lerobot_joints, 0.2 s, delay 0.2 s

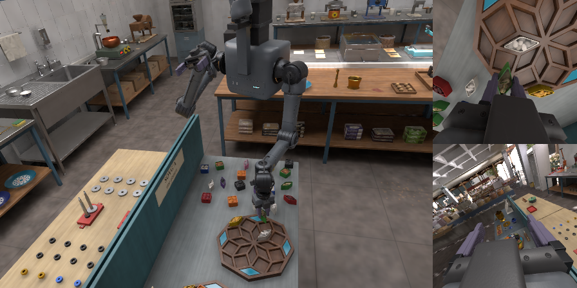R joints 55 1 -34 130 -2 -95 45, 501 -1 775, 95 30 -8, 27 -93 -26, 94. L joints 6 2 3 87 28 -94 21, 457 320 94, 0 0 -100, 80 -61 0, 30. Torso joints 603. Base. Camera 1296 796 1143, -63 -55 -55, -61 79 -8
{"right_j1.pos": 55.5, "right_j2.pos": 1.1, "right_j3.pos": -34.0, "right_j4.pos": 130.0, "right_j5.pos": -1.5, "right_j6.pos": -95.2, "right_j7.pos": 44.9, "right_grip.pos": 100, "left_j1.pos": 6.2, "left_j2.pos": 2.3, "left_j3.pos": 3.1, "left_j4.pos": 87.1, "left_j5.pos": 28.5, "left_j6.pos": -93.8, "left_j7.pos": 21.0, "left_grip.pos": 32, "t1.pos": 602.6, "forward.pos": 0.0, "left.pos": 0.0, "turn_left.pos": 0.0}

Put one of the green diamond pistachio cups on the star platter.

{"right_j1.pos": 55.5, "right_j2.pos": 1.1, "right_j3.pos": -34.0, "right_j4.pos": 130.0, "right_j5.pos": -1.5, "right_j6.pos": -95.2, "right_j7.pos": 44.9, "right_grip.pos": 100, "left_j1.pos": 6.3, "left_j2.pos": 3.1, "left_j3.pos": 12.1, "left_j4.pos": 86.2, "left_j5.pos": 31.8, "left_j6.pos": -93.5, "left_j7.pos": 23.0, "left_grip.pos": 27, "t1.pos": 602.6, "forward.pos": 0.1, "left.pos": -0.1, "turn_left.pos": 0.0}
